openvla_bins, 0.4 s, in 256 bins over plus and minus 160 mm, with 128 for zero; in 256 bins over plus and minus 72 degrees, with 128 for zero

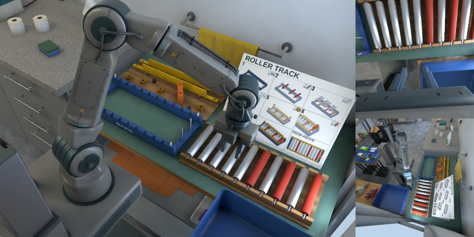R 157 95 906, -2 71 70, 83 40 -38, 36. Base. Camera 912, 1 -71 -70

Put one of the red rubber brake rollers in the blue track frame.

179 146 184 128 127 127 83 128 128 128
